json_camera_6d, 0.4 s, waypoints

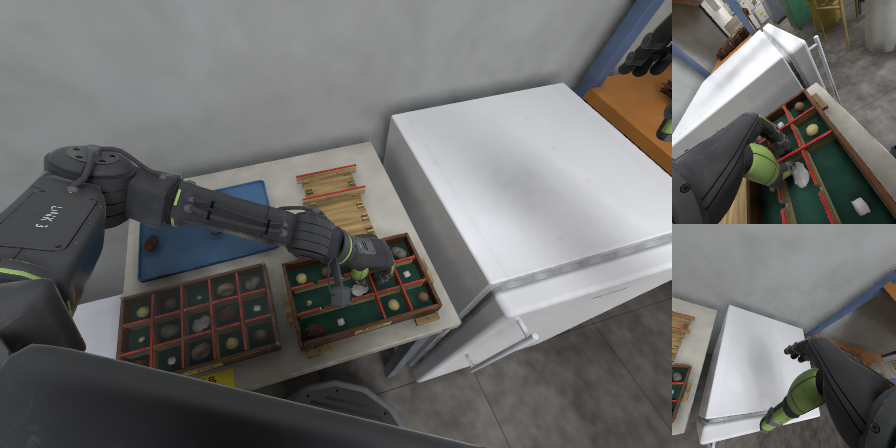R 344 -142 354, 0 56 83, 20 -81 55, 96, tips 15 -12 123, 21 106 124, 4 106 125, -13 107 122, -28 104 102. L 74 116 670, 6 58 81, -96 27 -12, 15, tips 15 -32 124, 21 -61 126, 7 -62 125, -10 -43 57, -22 -41 52. Base. Head 12 56. Camera 658, 0 -56 -83
{"right": {"position": [0.344, -0.142, 0.354], "rotation": [-0.979, -0.169, 0.112, 0.203, -0.813, 0.546], "gripper": 0.096, "thumb": [0.015, -0.012, 0.123], "index": [0.021, 0.106, 0.124], "middle": [0.004, 0.106, 0.125], "ring": [-0.013, 0.107, 0.122], "little": [-0.028, 0.104, 0.102]}, "left": {"position": [0.074, 0.116, 0.670], "rotation": [0.288, 0.768, -0.572, -0.956, 0.269, -0.121], "gripper": 0.015, "thumb": [0.015, -0.032, 0.124], "index": [0.021, -0.061, 0.126], "middle": [0.007, -0.062, 0.125], "ring": [-0.010, -0.043, 0.057], "little": [-0.022, -0.041, 0.052]}, "base": [0.000, 0.000, 0.000], "head": [0.204, 0.980]}

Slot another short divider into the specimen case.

{"right": {"position": [0.345, -0.142, 0.354], "rotation": [-0.979, -0.168, 0.114, 0.203, -0.813, 0.545], "gripper": 0.096, "thumb": [0.015, -0.012, 0.123], "index": [0.021, 0.106, 0.124], "middle": [0.004, 0.106, 0.125], "ring": [-0.013, 0.107, 0.122], "little": [-0.028, 0.104, 0.102]}, "left": {"position": [0.068, 0.081, 0.655], "rotation": [0.413, 0.730, -0.544, -0.909, 0.369, -0.194], "gripper": 0.031, "thumb": [0.015, -0.024, 0.124], "index": [0.023, -0.069, 0.126], "middle": [0.006, -0.070, 0.125], "ring": [-0.010, -0.039, 0.063], "little": [-0.021, -0.039, 0.058]}, "base": [0.000, 0.000, 0.000], "head": [0.204, 0.980]}
